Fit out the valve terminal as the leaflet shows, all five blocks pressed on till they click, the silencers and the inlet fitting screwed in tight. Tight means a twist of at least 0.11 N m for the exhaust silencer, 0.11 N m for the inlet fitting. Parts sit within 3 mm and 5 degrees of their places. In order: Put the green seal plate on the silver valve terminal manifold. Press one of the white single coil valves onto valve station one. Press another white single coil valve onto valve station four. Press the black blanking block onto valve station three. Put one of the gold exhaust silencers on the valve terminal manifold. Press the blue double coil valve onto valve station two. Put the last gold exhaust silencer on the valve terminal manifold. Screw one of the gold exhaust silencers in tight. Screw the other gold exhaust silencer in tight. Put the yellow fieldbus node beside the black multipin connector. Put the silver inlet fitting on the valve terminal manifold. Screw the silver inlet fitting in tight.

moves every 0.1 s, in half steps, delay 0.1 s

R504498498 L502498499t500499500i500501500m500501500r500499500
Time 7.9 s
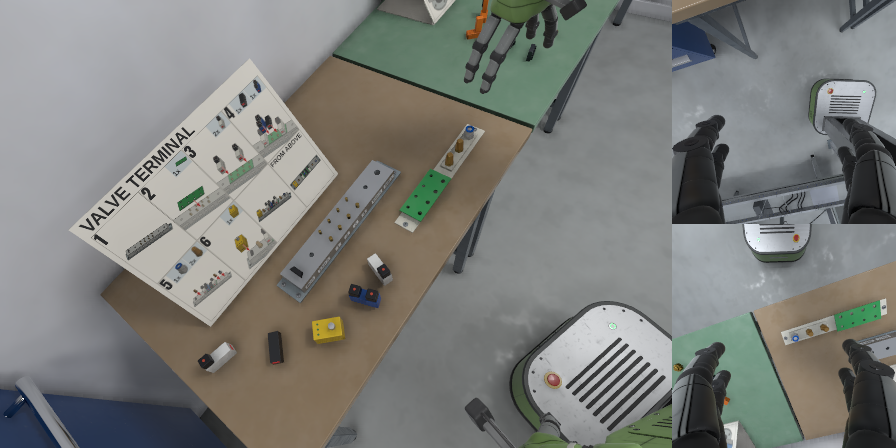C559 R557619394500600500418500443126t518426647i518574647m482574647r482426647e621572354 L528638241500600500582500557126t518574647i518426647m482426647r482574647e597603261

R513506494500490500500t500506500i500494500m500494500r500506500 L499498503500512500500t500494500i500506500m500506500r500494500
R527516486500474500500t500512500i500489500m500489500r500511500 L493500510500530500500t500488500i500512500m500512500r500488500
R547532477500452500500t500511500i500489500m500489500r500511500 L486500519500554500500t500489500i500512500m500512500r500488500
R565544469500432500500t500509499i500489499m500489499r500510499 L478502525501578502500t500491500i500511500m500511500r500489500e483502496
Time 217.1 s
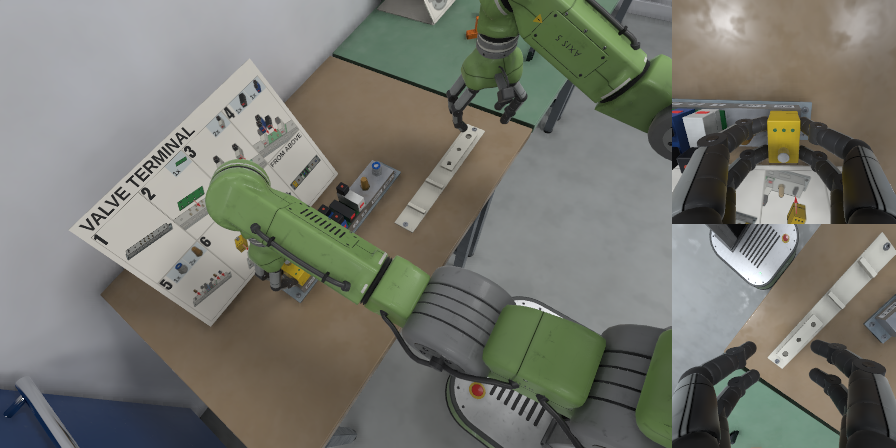C559 R547642385500600500400500493060t518462646i518538647m482538647r482462647e603608340 L452657321500600500438500421027t519521646i518478646m482478646r482522646e516605279

L502494500t500481493i500527489m500527489r500473489
Lt500494498i500510497m500510497r500490497
Lt500501500i500499500m500499500r500501500
L502490500t500501500i500499500m500499500
L501472496t500501500i500499500m500499500r500501500
L505456489t500502500i500498500m500498500r500501500
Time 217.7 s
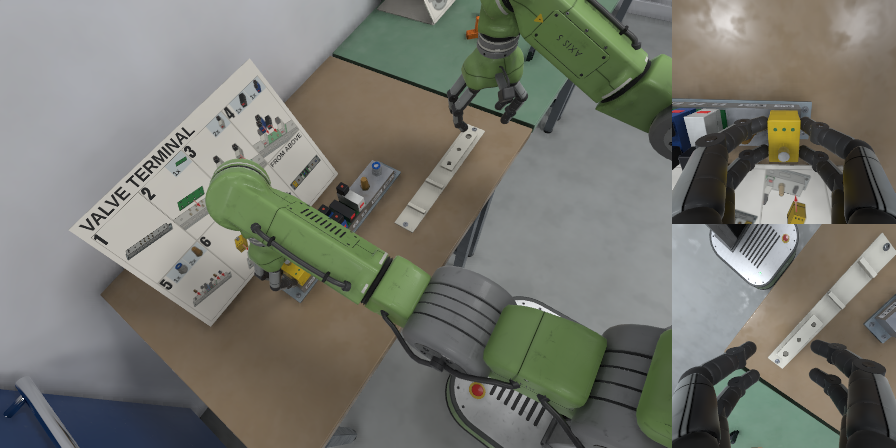C559 R547642385500600500400500493060t518462646i518538647m482538647r482462647e603608340 L452656321499600500438500421032t519523646i518476646m482476646r482524646e516605279

L507444465t500505500i500495500m500495500r500505500
L510442440t500511500i500489500m500488500r500511500
L510446424t500512500i500489500m500488500r500512500
L512456422r500509500
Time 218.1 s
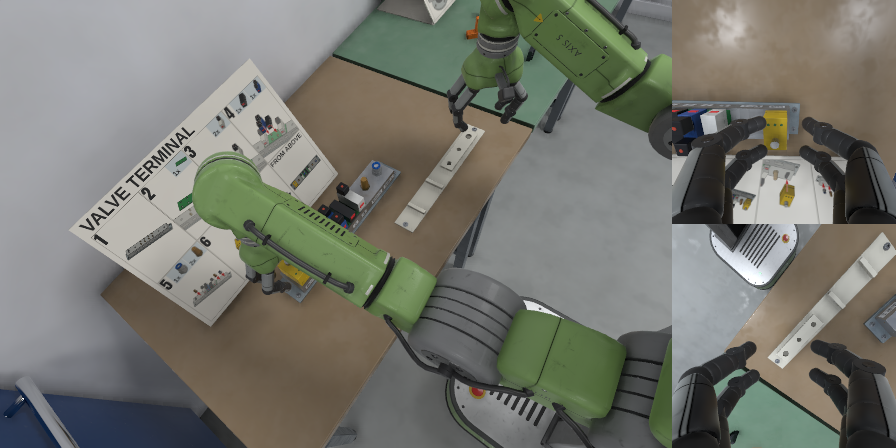C559 R547642386500600500400500493060t518462646i518538647m482538647r482462647e603608340 L453645315499600500438500421042t519529646i518471646m482471646r482529646e518601276

L511464430
L508470440497502496500i500498500
L506478455
L506484467r500501500
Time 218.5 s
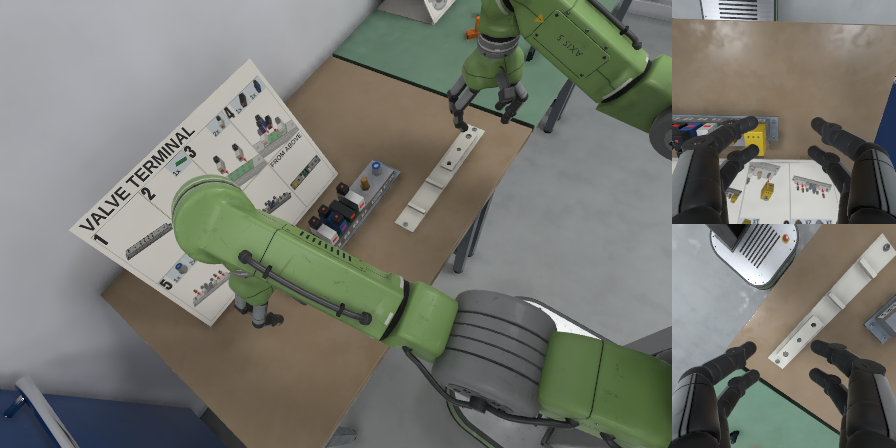C559 R547642385500600500400500493060t518462646i518538647m482538647r482462647e603608340 L454637301499600501438500422058t519537646i518463646m482463646r482537646e522597269

L504492481
hold
L502498498
hold
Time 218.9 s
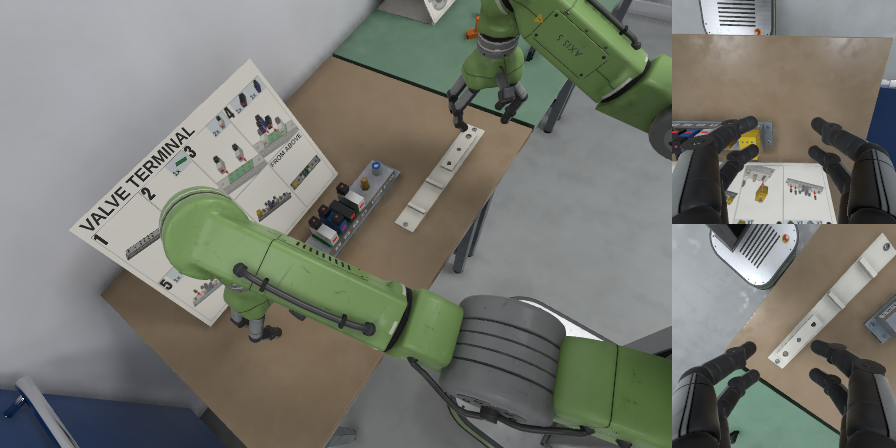C559 R547642385500600500400500493060t518462646i518538647m482538647r482462647e603608340 L455635297500600500437500422059t519537646i518463646m482463646r482538646e523596268

hold
hold
hold
hold
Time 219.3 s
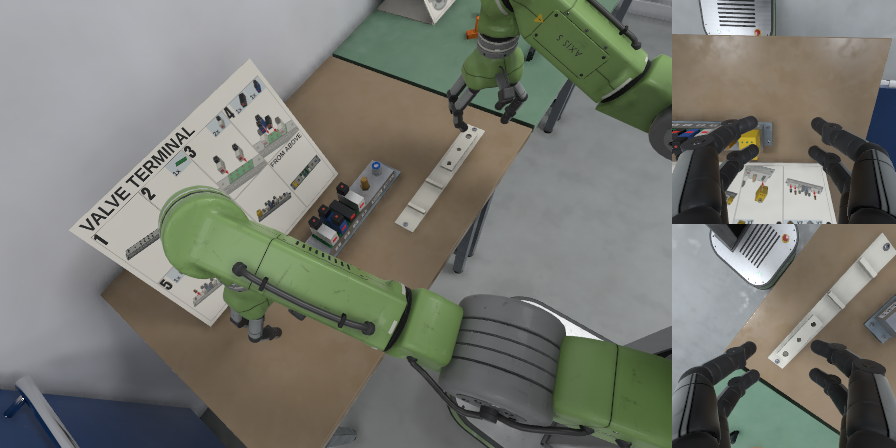C559 R547642385500600500400500493060t518462646i518538647m482538647r482462647e603608340 L455635297500600500437500422059t519537646i518463646m482463646r482538646e522595268

hold
hold
hold
hold
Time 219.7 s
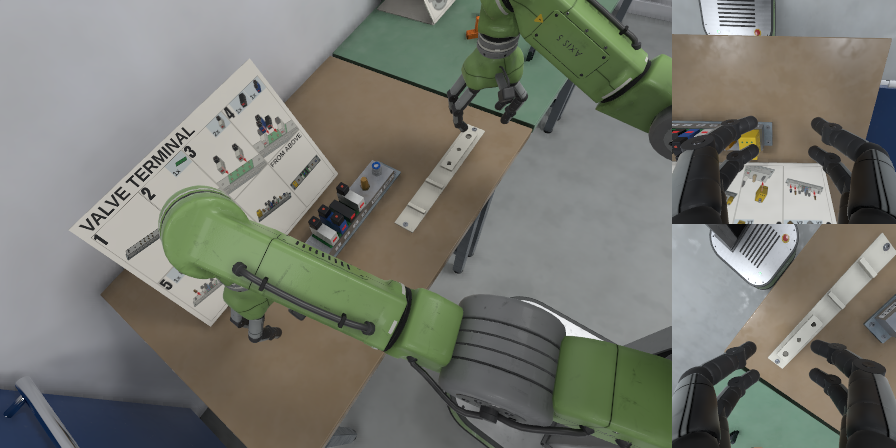C559 R547642385500600500400500493060t518462646i518538647m482538647r482462647e603608340 L455635297500600500437500422059t519537646i518463646m482463646r482538646e522595268

done
